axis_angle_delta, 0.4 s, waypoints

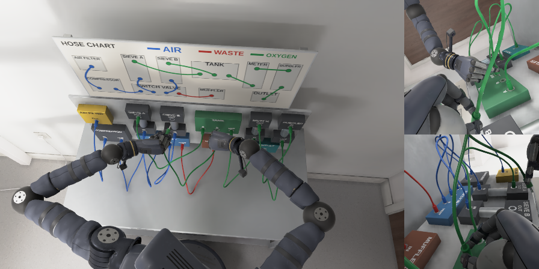R 602 38 297, 59 22 -77, -35 94 0, 0, tips 16 38 124, 16 60 126, 7 45 63, -10 43 56, -22 42 51. L 519 221 392, 95 -15 -27, 16 99 0, 1, tips 15 -36 124, 17 -58 125, 7 -45 63, -10 -43 56, -22 -42 51. Base. Camera 106 -77 1442, 39 14 -91, 33 -94 -1

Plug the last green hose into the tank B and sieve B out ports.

right position: 1.3 0.4 -0.4; rotation: 0.21 -0.74 0.64 0.7; gripper: 0.0; thumb: 0.0 1.3 -0.5; index: 0.1 -1.4 -0.5; middle: 0.0 0.0 0.1; ring: 0.0 0.0 0.0; little: 0.1 -0.1 0.1
left position: 0.0 0.0 0.0; gripper: 0.0; thumb: 0.3 -2.7 -1.2; index: 0.5 2.9 -1.5; middle: 0.0 0.0 0.0; ring: 0.0 0.0 0.0; little: 0.0 0.0 0.0
base: 0.0 0.0 0.0
